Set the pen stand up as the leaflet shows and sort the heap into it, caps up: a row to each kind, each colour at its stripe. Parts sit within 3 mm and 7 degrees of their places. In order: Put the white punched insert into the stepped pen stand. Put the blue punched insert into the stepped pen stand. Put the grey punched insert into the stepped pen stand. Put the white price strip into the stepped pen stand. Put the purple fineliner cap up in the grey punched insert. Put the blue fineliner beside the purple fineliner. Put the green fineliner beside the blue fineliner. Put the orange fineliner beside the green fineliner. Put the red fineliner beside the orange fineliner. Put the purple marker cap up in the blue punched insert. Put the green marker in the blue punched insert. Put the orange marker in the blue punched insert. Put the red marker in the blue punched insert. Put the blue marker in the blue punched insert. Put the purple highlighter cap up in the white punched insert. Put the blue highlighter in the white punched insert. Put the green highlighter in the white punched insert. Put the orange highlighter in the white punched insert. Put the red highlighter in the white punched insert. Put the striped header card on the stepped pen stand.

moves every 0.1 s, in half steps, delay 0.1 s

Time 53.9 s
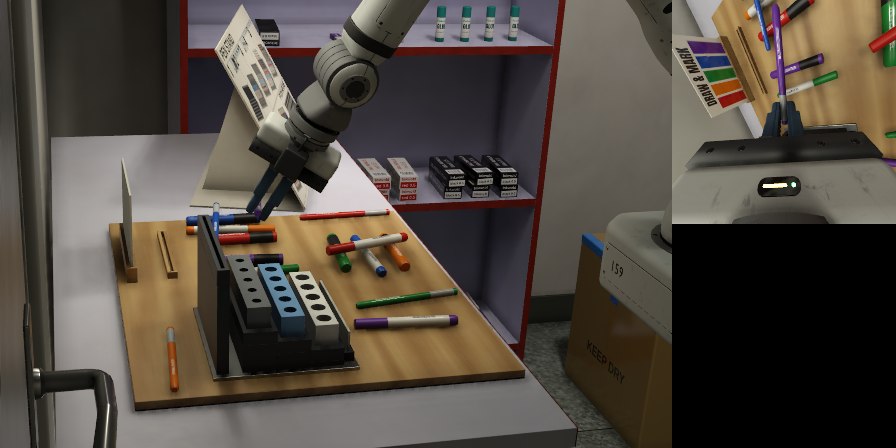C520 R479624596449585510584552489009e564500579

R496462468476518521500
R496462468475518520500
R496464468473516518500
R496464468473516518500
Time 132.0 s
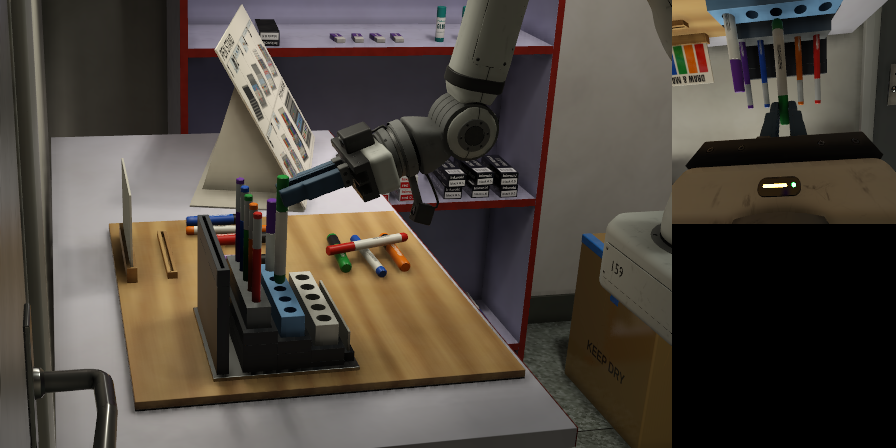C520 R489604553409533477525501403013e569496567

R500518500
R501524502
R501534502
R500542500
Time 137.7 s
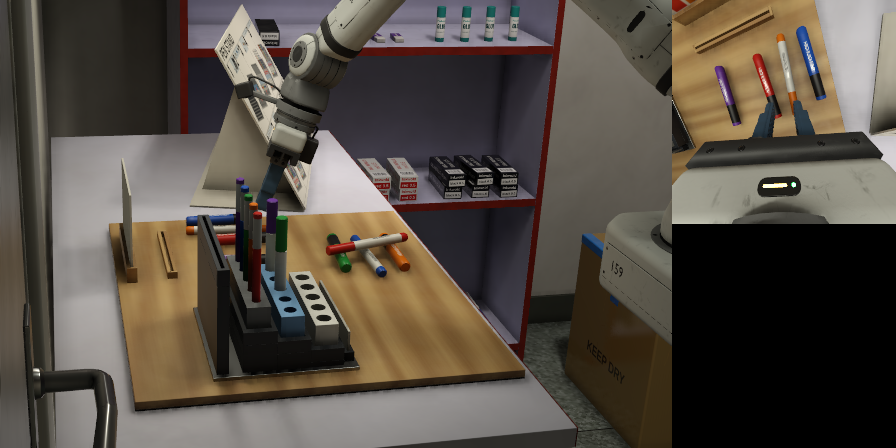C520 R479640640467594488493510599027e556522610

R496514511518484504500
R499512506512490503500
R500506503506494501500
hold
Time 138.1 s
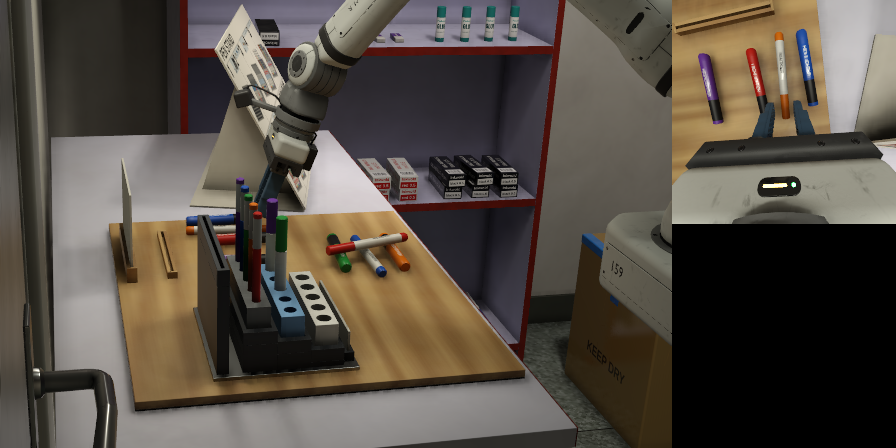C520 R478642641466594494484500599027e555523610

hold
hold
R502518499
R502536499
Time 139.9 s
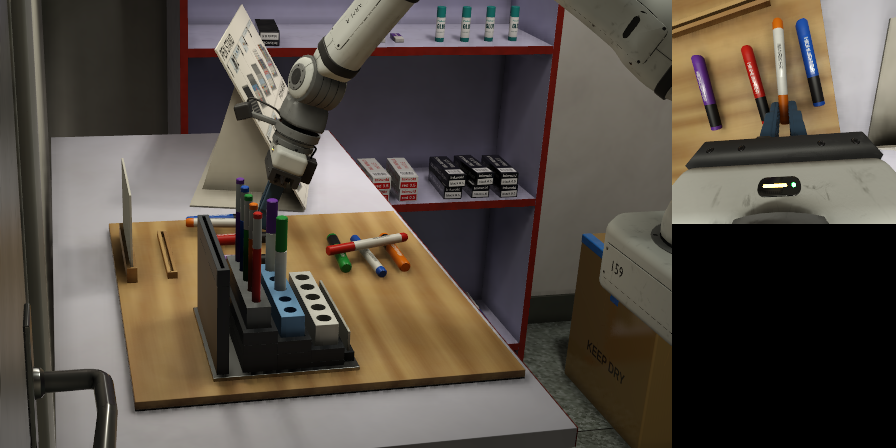C520 R478646639466593488494510599013e554525611

R505482474474526495500
R505482471474526495500
R507482467474526495500
R508480464474526495500
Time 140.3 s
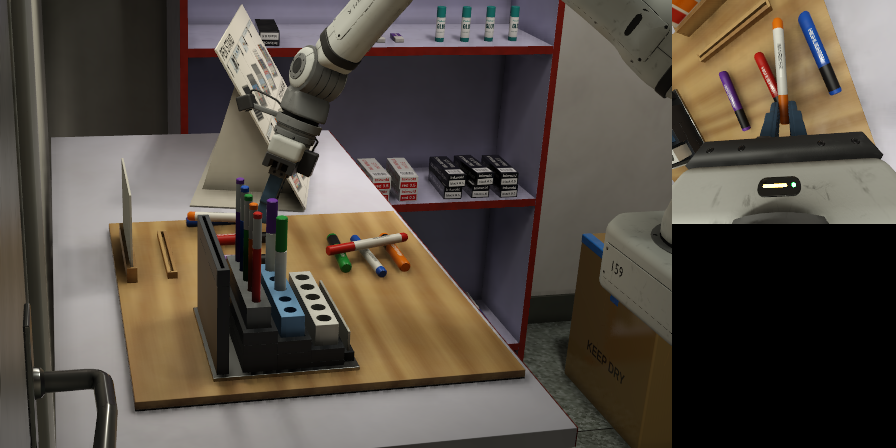C520 R479642633467591477514529595013e555523611

R506478462474526495500
R507478460472526494500
R510478457474526492500
R511476456475526494500
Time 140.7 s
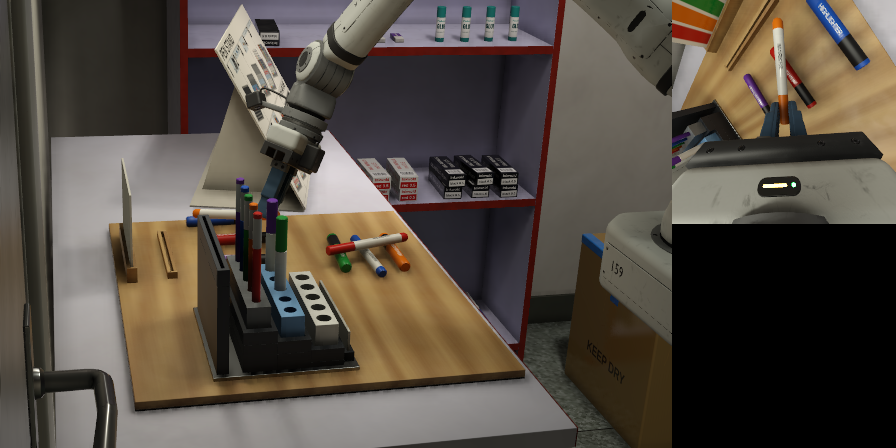C520 R481637624465587465534546582013e557520610

R512474453474526495500
R512474450474526495500
R514476449474526495500
R515474448474526495500
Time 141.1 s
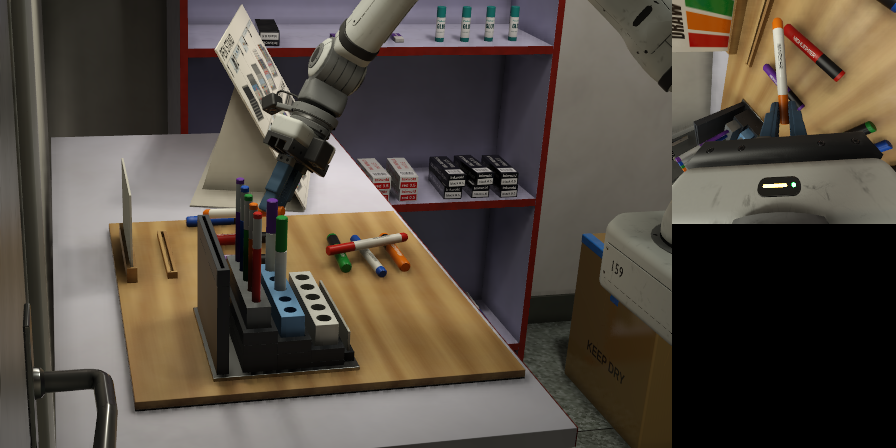C520 R483632614460581457551559563013e560515607

R517474447474524495500
R517472447474524495500
R520472447475526494500
R521474446475526494500
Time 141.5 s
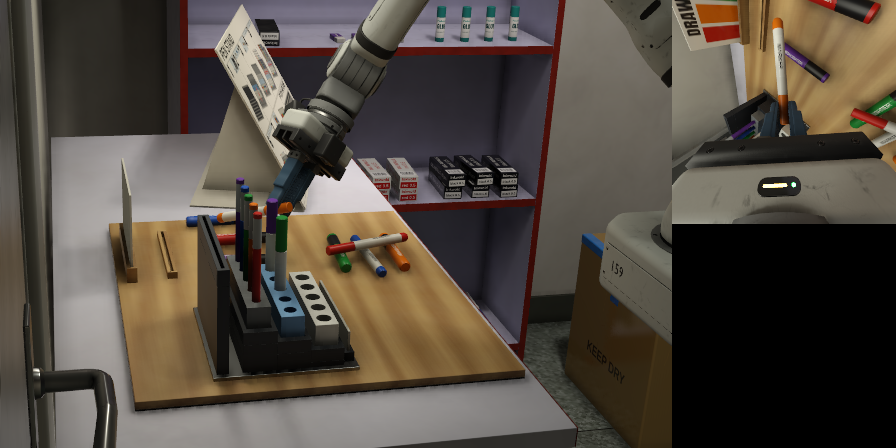C520 R486627604455574450562566542013e562511604

R520474444474526495500
R520474444474526495500
R523474444474524495500
R524474446474524495500
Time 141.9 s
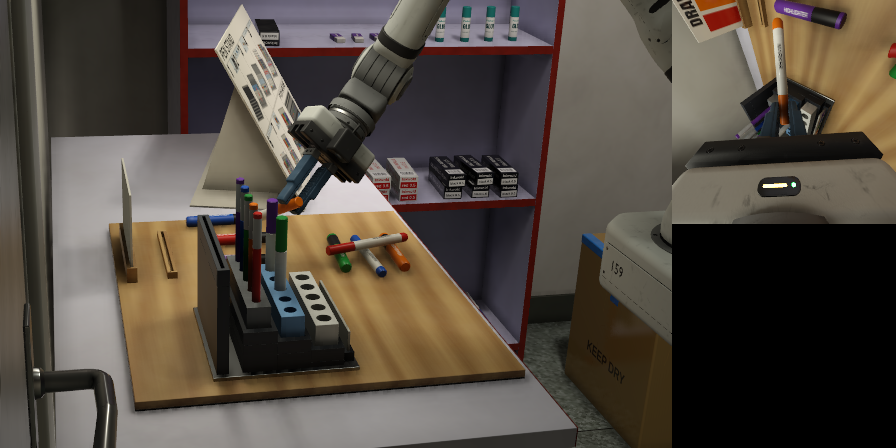C520 R491620590446565446571569512013e567503597

R521474446474526495500
R521476446474526495500
R522478447475526494500
R521478449475526494500
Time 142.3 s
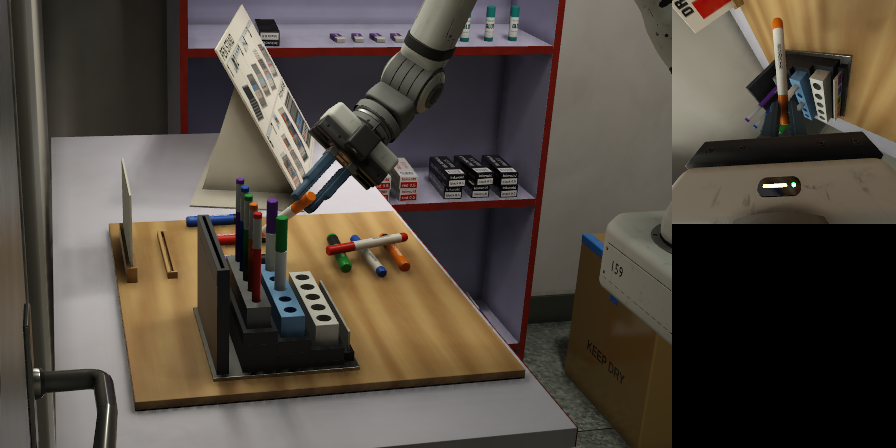C520 R496615578437556446573566484013e571499591

R518478448474524495500
R515480451474524495500
R512480453474526495500
R511482456474526495500
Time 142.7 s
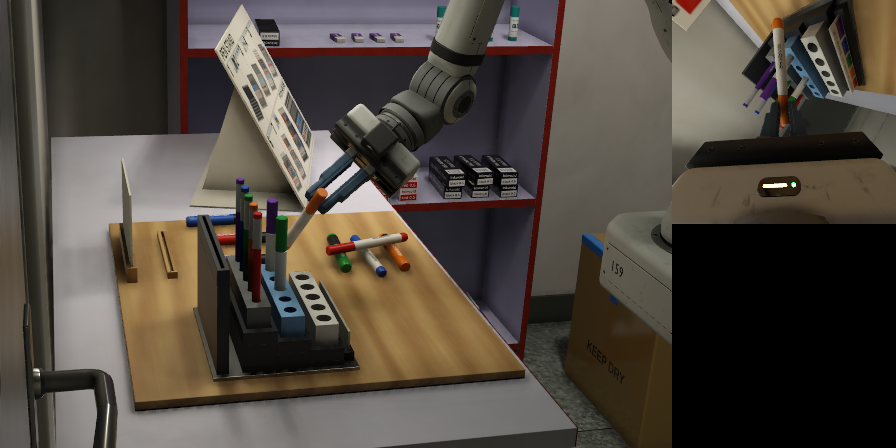C520 R500611567429548449570557457013e573495585

R508482458474526495500
R502484460474526495500
R501486462475526494500
R496486465475526494500
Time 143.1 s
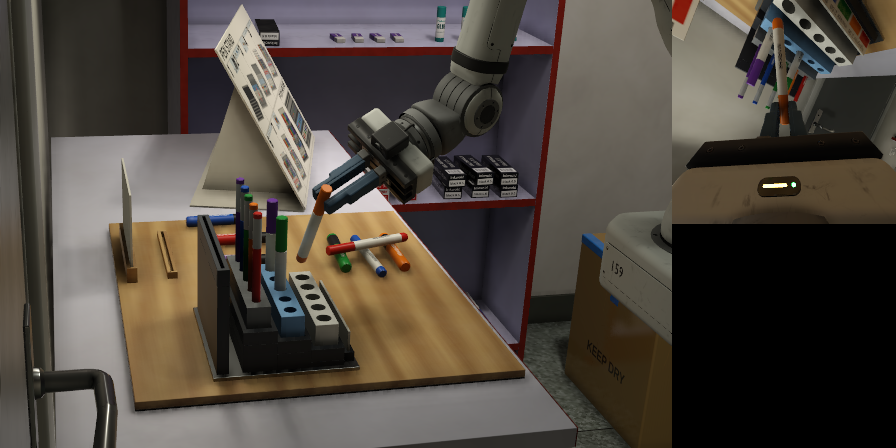C520 R501607558421541455561544434013e573494577

R491488469474526495500
R486490473474524495500
R485492474475524494500
R482492476475526494500
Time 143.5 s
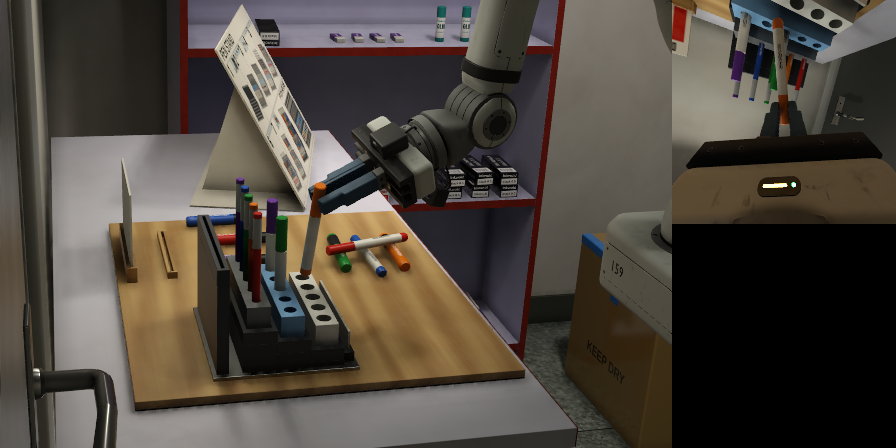C520 R499605551415537463548526416013e573493570

R478494482475526497500
R476496486476524496500
R476498488479522496500
R481500492485516497500
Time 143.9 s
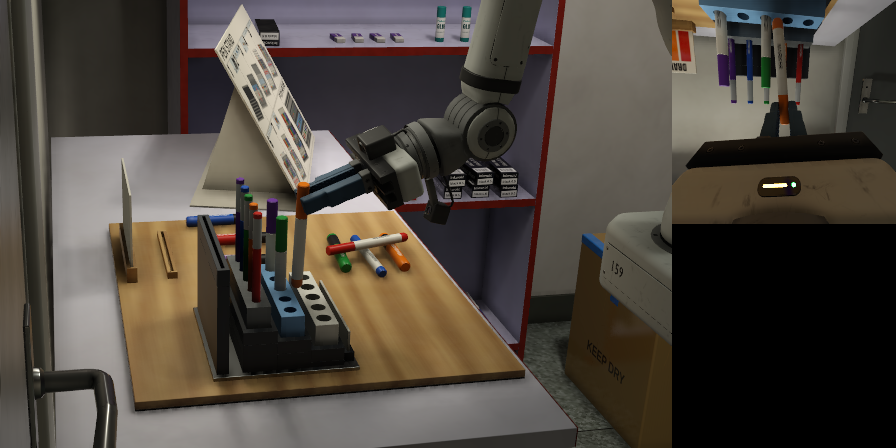C520 R494603547410534473532508405013e571494563

R484502495489512499500
hold
hold
R500498500500500500500
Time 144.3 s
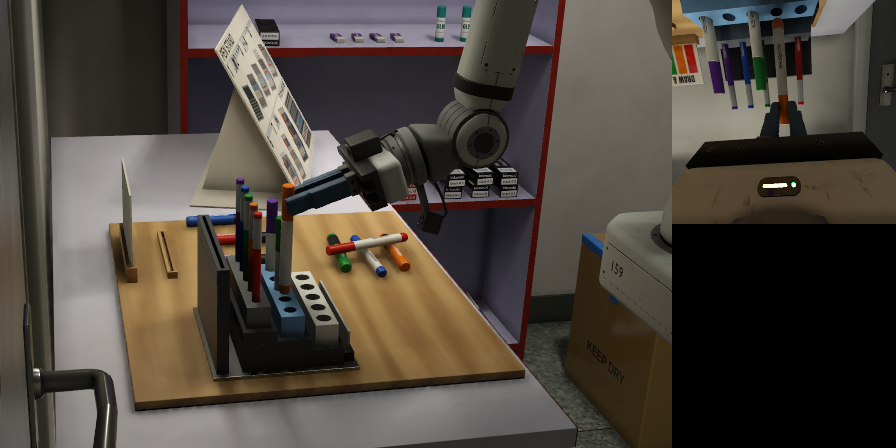C520 R491604546408533477524501403013e570495562

hold
R499500498
R502506499
R503512500
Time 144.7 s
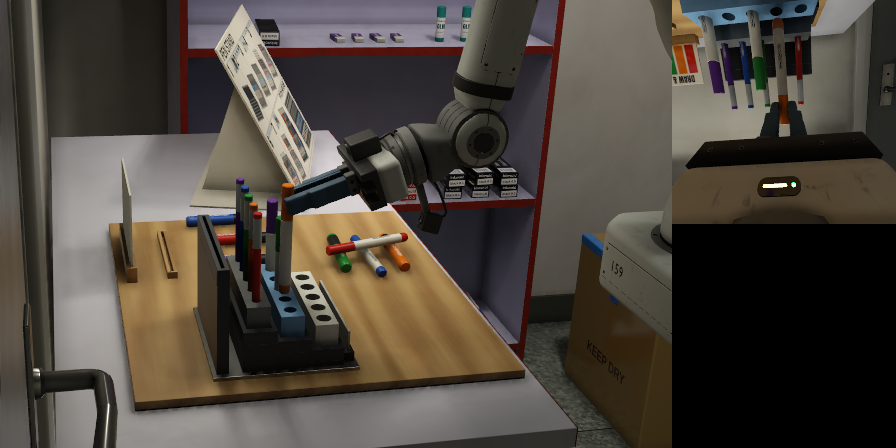C520 R491604546408533477524501403013e569495562

R501518502
R500524500502500499500
R500534500
R500540500
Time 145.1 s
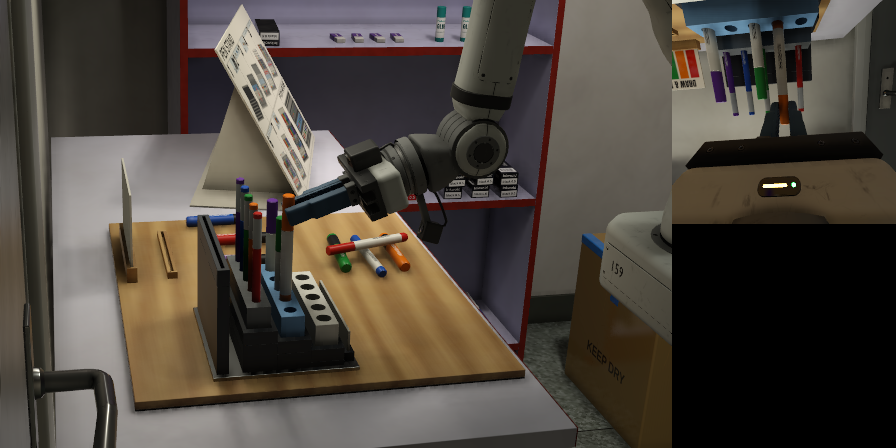C520 R491608546409533477524501403013e564499561

R500538500
R500530500500500500510
R500518500500500500506
hold
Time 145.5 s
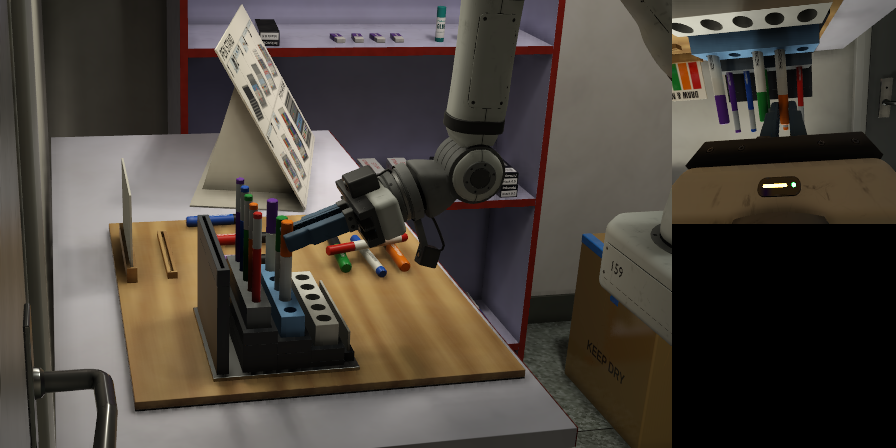C520 R491616546409534477524501403013e558504561

hold
hold
hold
hold
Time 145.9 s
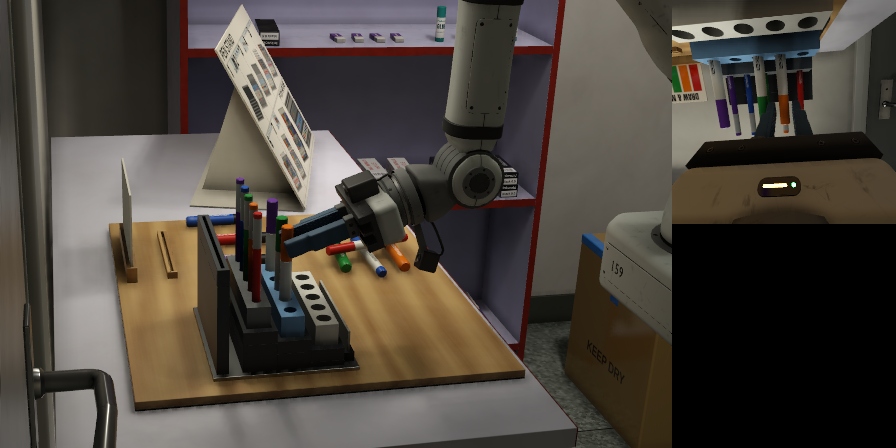C520 R491616546409534477524501403019e558505561

hold
hold
R516492505502500499500
R533486513505500494500
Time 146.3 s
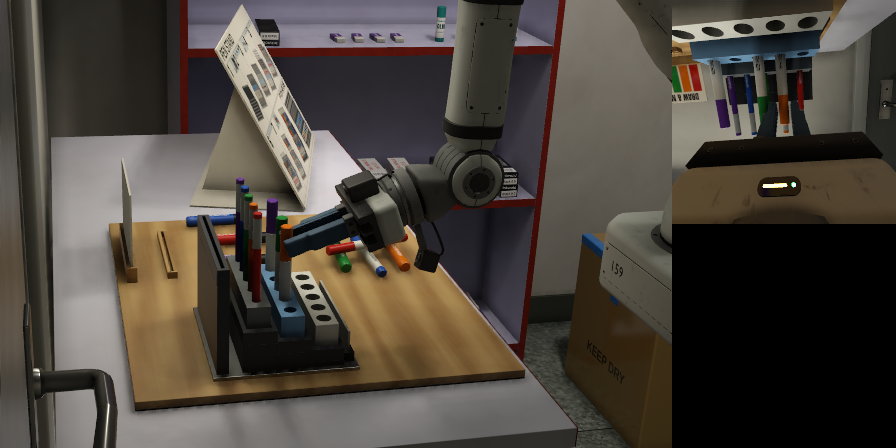C520 R492616547409534478524502403019e559504561

R534488524513498485500
R527496535522498476508
R520504545524500472500
R519508551525500470500
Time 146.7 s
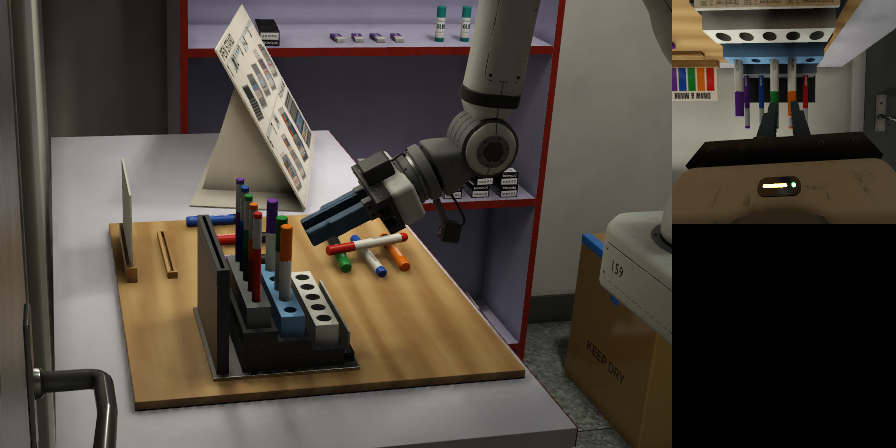C520 R498615554416551483526511404021e570495565

R516510561524500469500
R513512566521502469500
R512514571521504469500
R512518574521504469500
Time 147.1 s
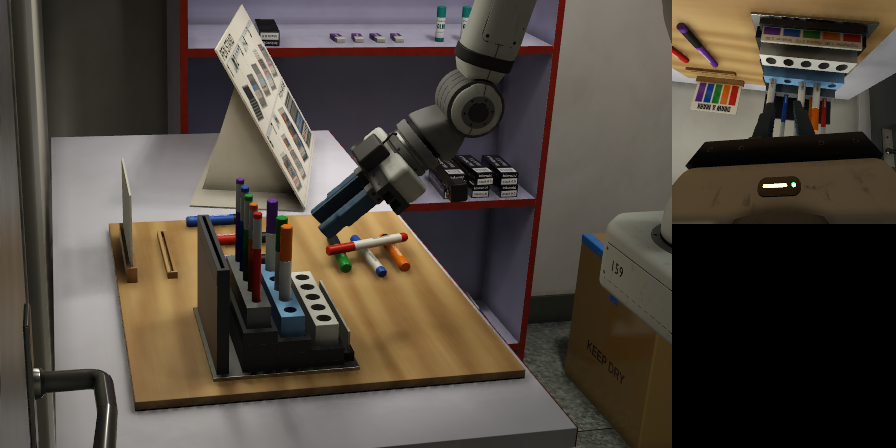C520 R502618568430571494529520406027e578490569

R511518577520504467500
R510520578516504465500
R509520577516502465500
R507522575515502463500
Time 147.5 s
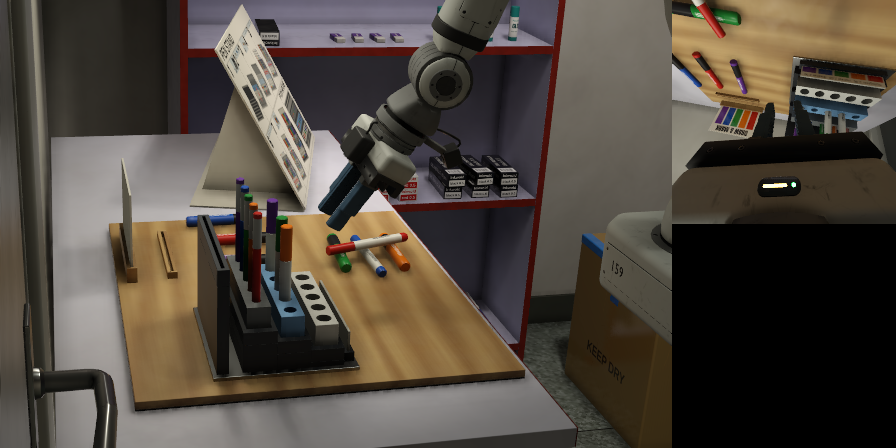C520 R504622585450586505533525409027e578490574

R506522574512502463500
R508522572510502464500
R508520569510500464500
R508522562509498463500
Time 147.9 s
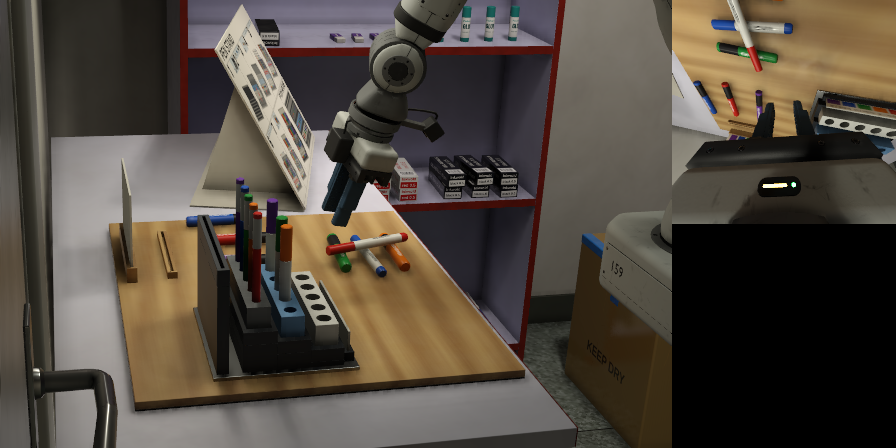C520 R506627600475596513539522410027e572495580

R506522554506498462500
R508522549506498462500
R507522542505496464500
R507522535502496463500
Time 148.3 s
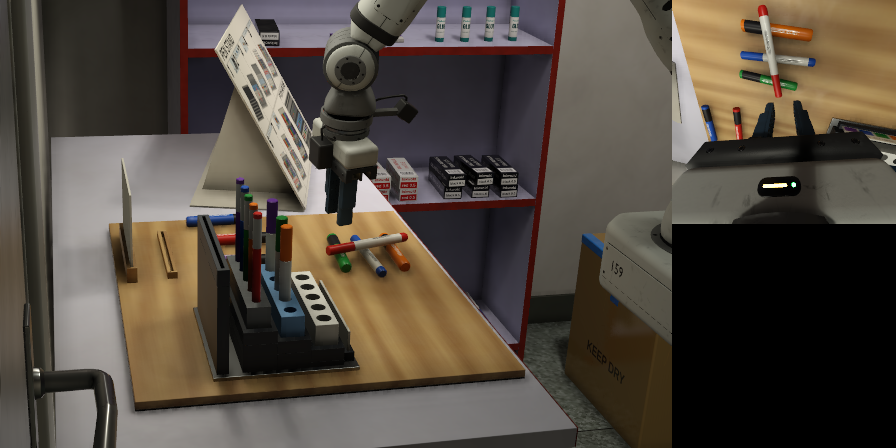C520 R508632611503599516546513412027e563503585

R508520527502496466500
R507518519502496470500
R506516511502496476500
R504516505499496483500
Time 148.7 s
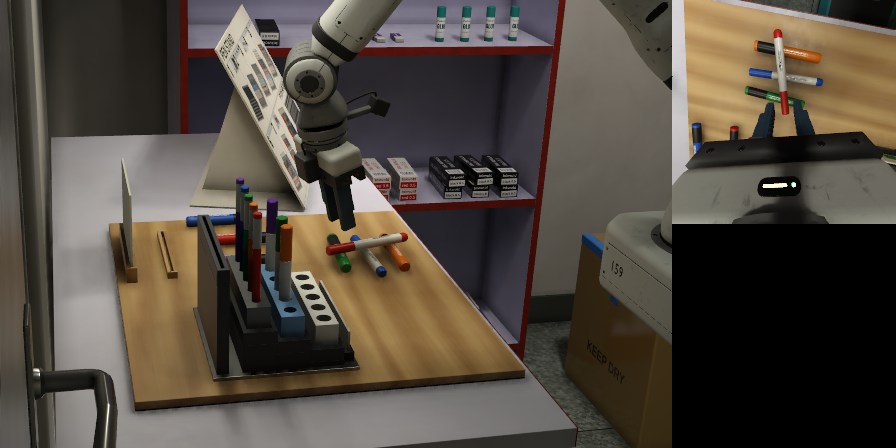C520 R509636616525595517551503414027e554512588

R502510503
R501502502500500497500
hold
hold
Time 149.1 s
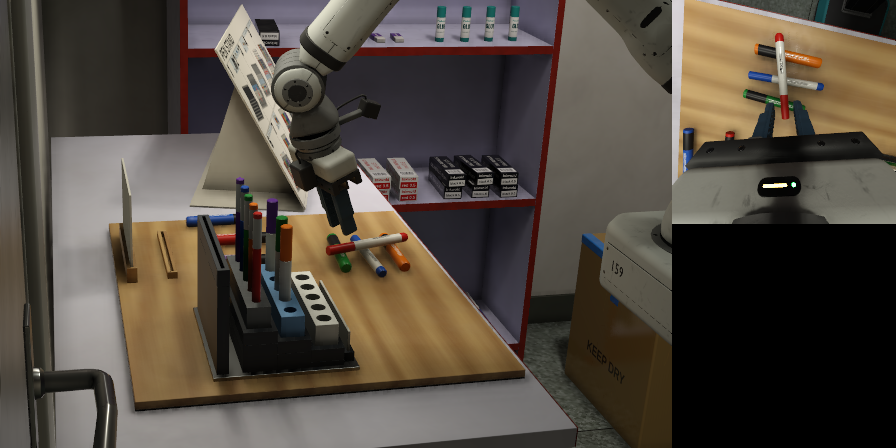C520 R509637616529594517551500414027e552514588

R499520498
R499538498
R499540498
R500530500500500500473
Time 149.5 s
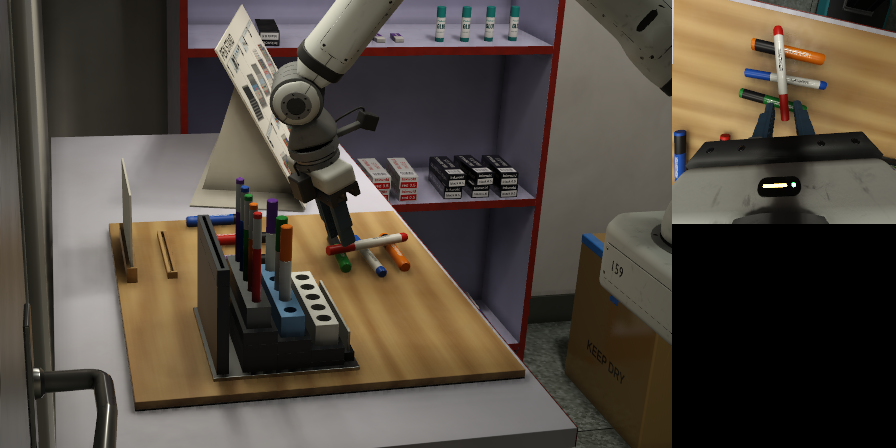C520 R509644616529594517551500414027e549517589

R500516500
hold
R500500500
hold
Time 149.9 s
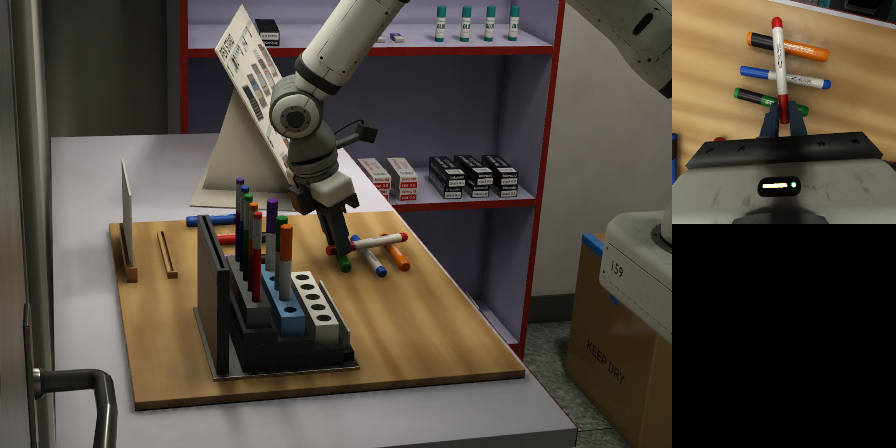C520 R509646616529594517551500414013e548519589

hold
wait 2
R500486497500502507500
R500472493501504514500
R502466483498506524500
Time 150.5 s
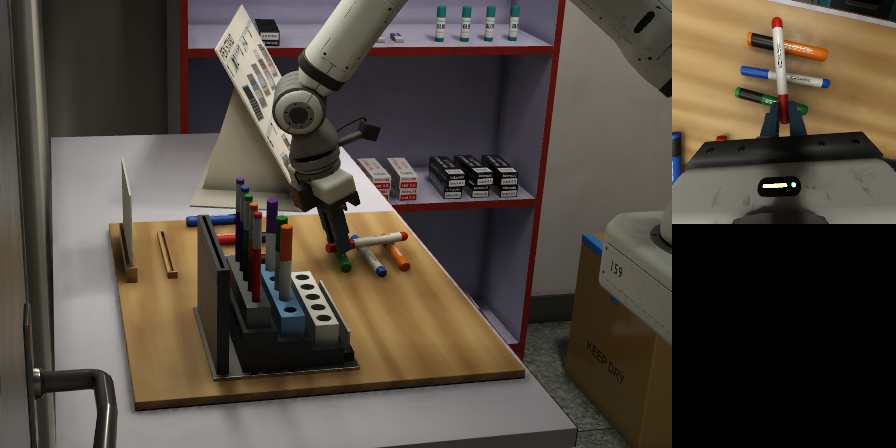C520 R509643615524596517550503413013e551515588

R504466472497508532500
R506464462497508535500
R509462453497508535500
R510460444495506536500
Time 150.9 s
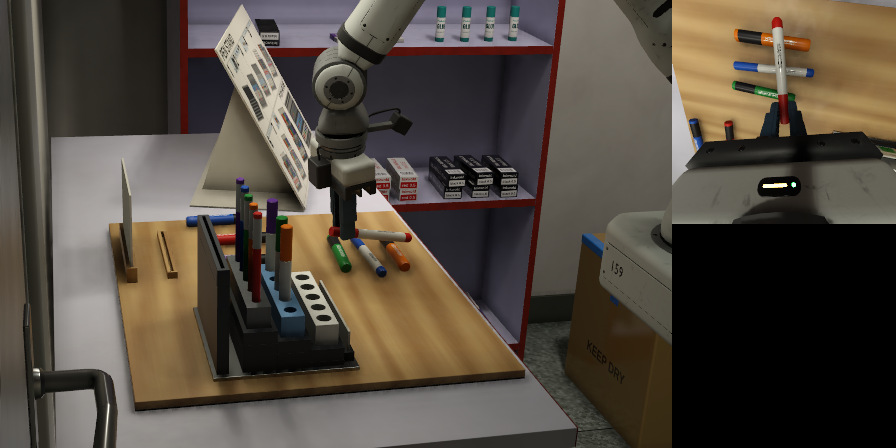C520 R510635607500599515542514410013e563502584

R511458439492504536500
R510456434492502536500
R506456430492502536500
R503456425491500535500
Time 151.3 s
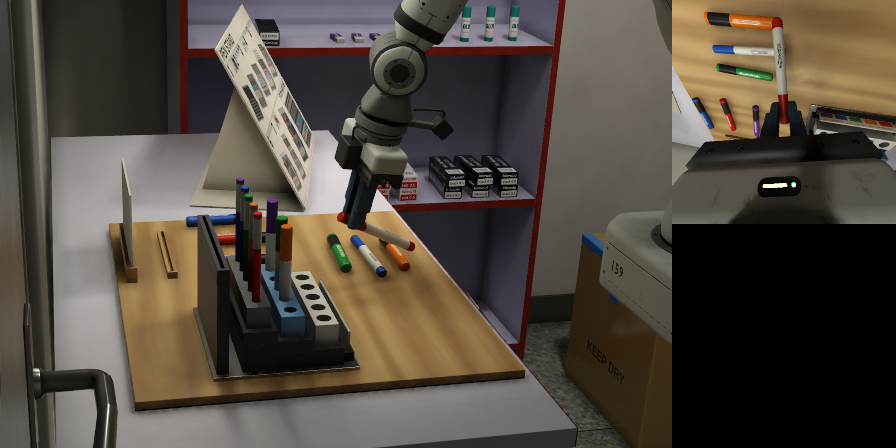C520 R512626593472596511535520409013e577491576

R499458423490498536500
R493460422490498536500
R487460421488498534500
R482462418486496534500
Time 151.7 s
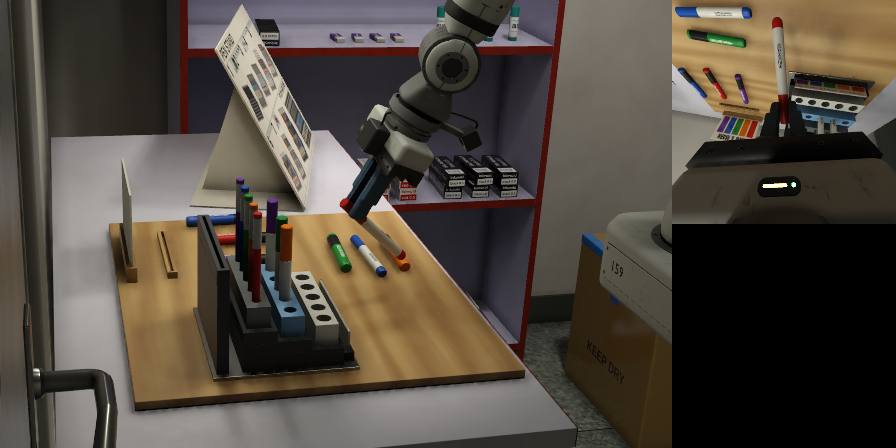C520 R511617578451587505531523408013e585487571

R478462419484494535500
R473464422483494533500
R469466423482496532500
R465470426482496532500
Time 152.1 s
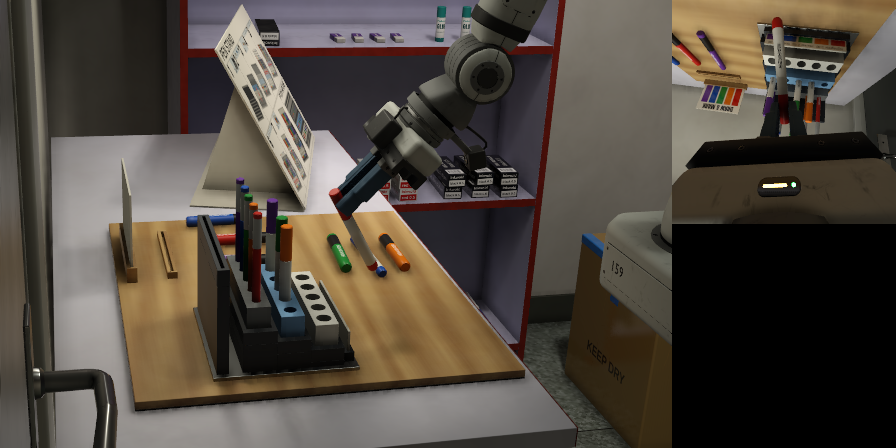C520 R505608559428569492528519406013e589485565

R465474431479496531500
R464476437478498530500
R463482443478498530500
R469488453478500527500
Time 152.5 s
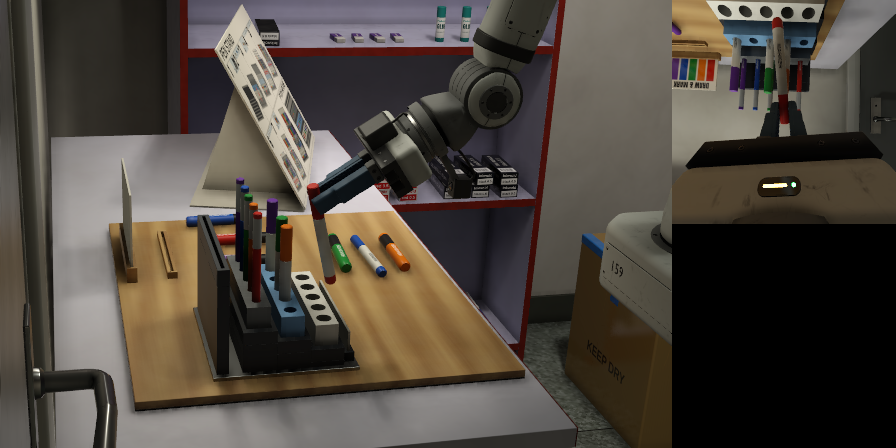C520 R497603545415549481527510404013e582488560

R476496466480502523500
R484504477483502518500
R491510485487502513500
hold
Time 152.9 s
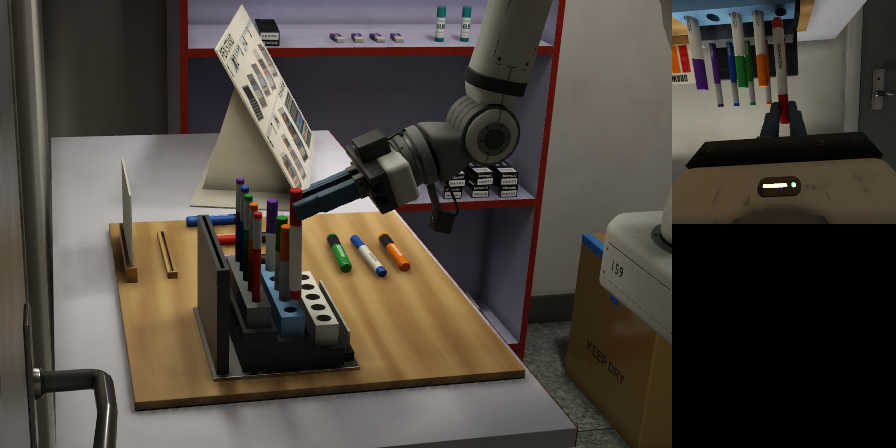C520 R493603539409534478524501403013e572494557

R499502498
hold
R500500500500500500500
R500502500
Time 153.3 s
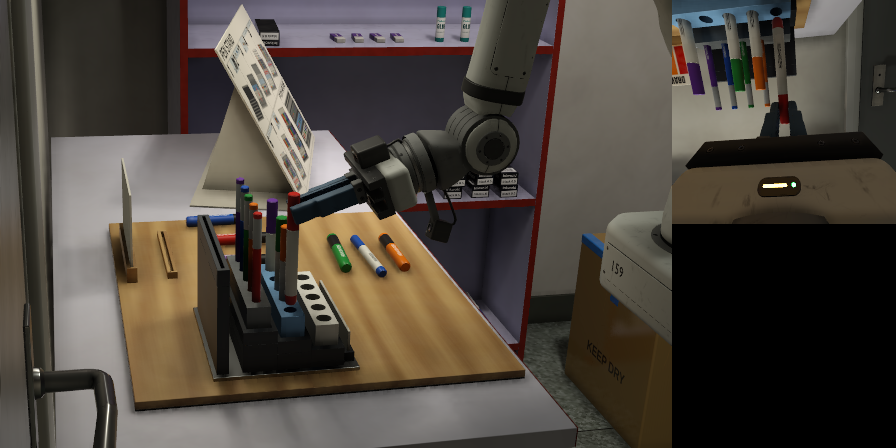C520 R493604539409533477524501403013e571495557

R500506500
R500510500
R500516500
R501524502
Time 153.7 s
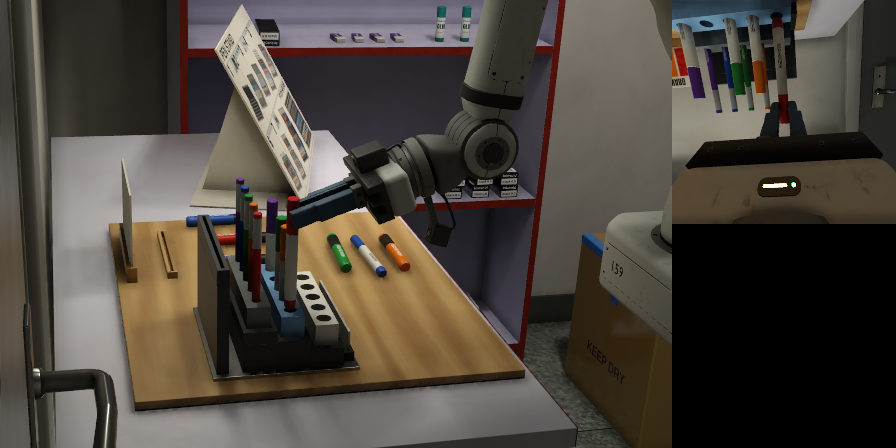C520 R493606539408533477524501403013e569496556

R501534502
R500542500
R499540498
R500530500501500502510
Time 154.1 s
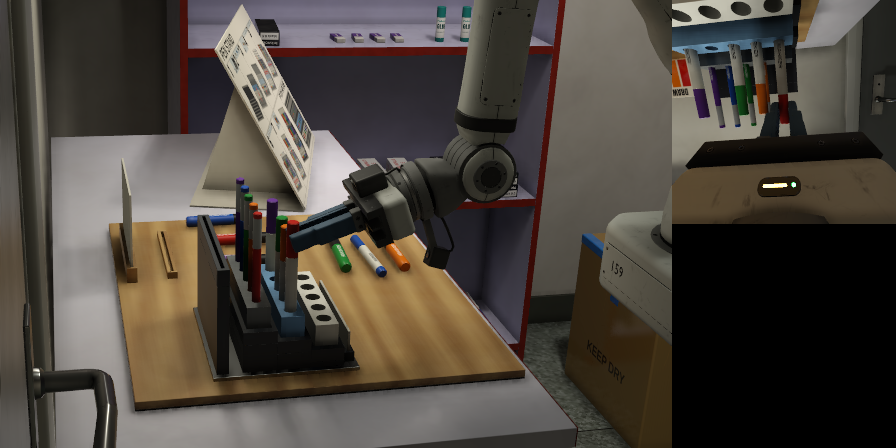C520 R493614539408533477524501403013e560503555

R501516502501500502506
R500504500500500500500
hold
hold
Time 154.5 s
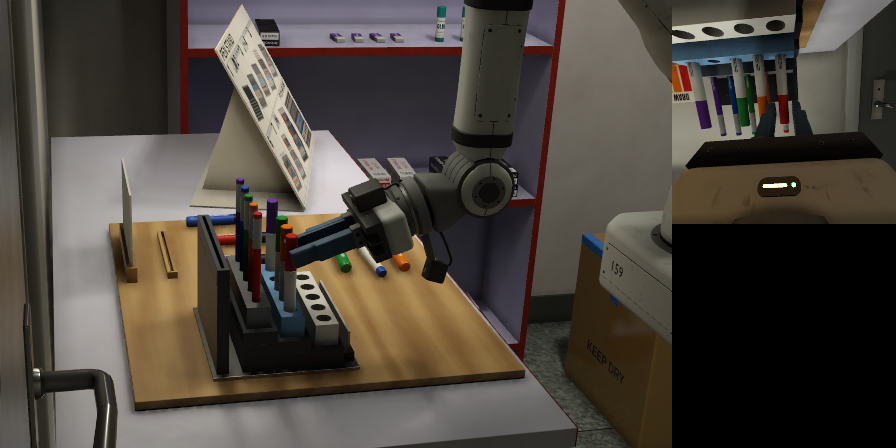C520 R493616539408533477524501403019e558505554

hold
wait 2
R515494506500502497500
R528490514500504493500
R528494526497508482500
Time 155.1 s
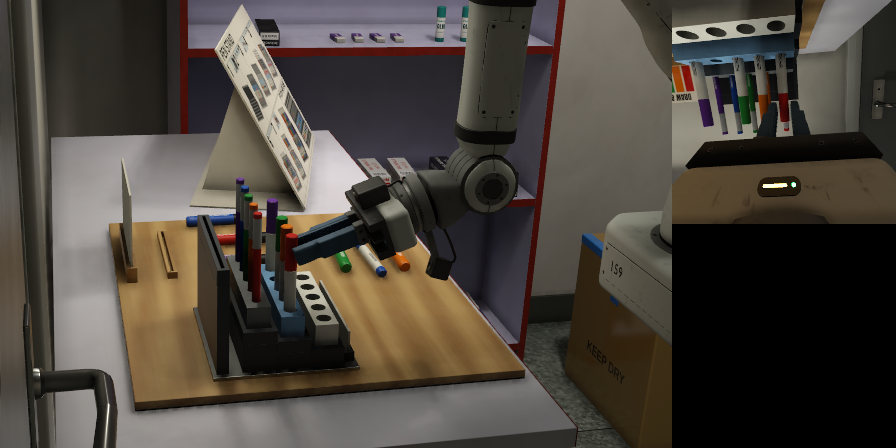C520 R496615540409535479523500403019e561502555

R518502539496514472508
R513508550496520468500
R514510557496522468500
R515512562495524471500
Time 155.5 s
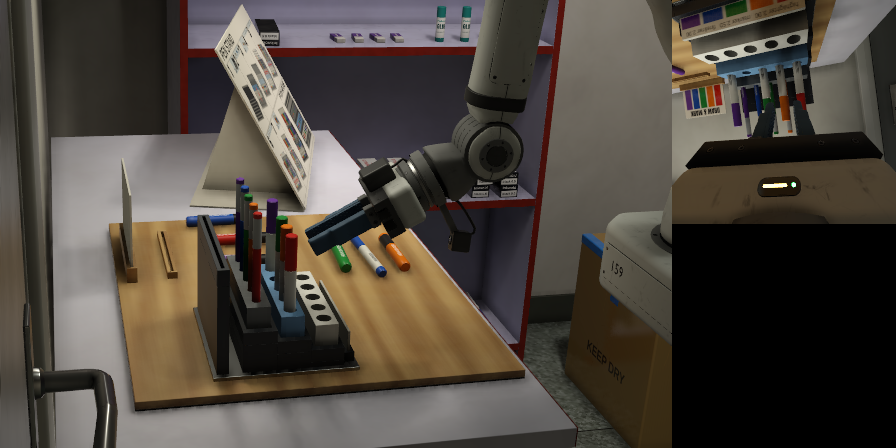C520 R499617550417554488509493401027e570495560

R514514567495526474500
R514514570495526474500
R513514573492526473500
R513514573490528475500
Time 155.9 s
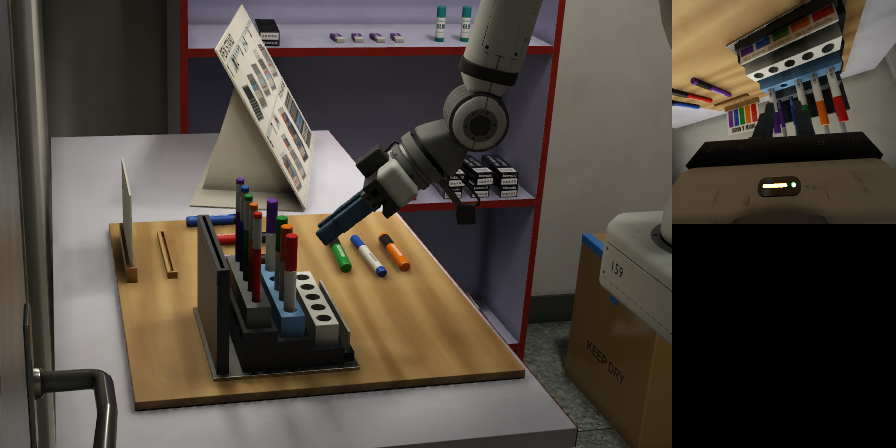C520 R503620566428569500488488401027e575492566

R513516573492528476500
R513516573493528478500
R513516573490528477500
R513516573490530477500
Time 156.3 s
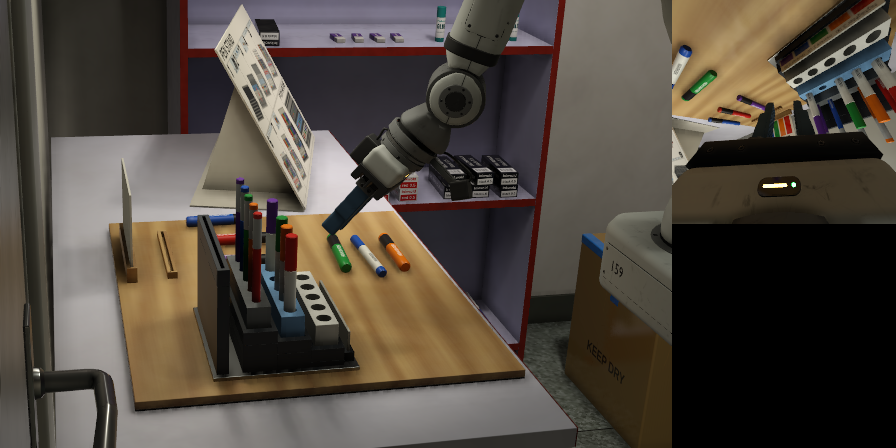C520 R506623582442581508465485408027e577491572

R515518572490530477500
R514518570489528479500
R512518571487528480500
R513518569487528480500
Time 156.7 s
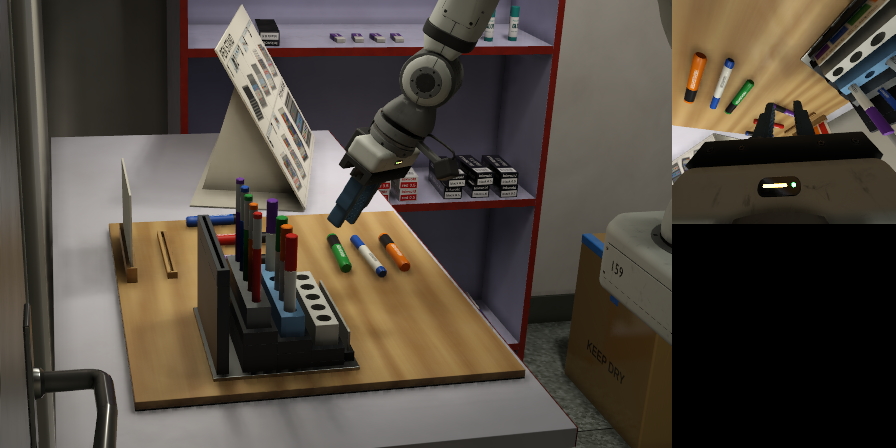C520 R508627597458590511443484419027e575493579

R514518567487528480500
R514518567485528481500
R513520566485528481500
R512520561483528481500
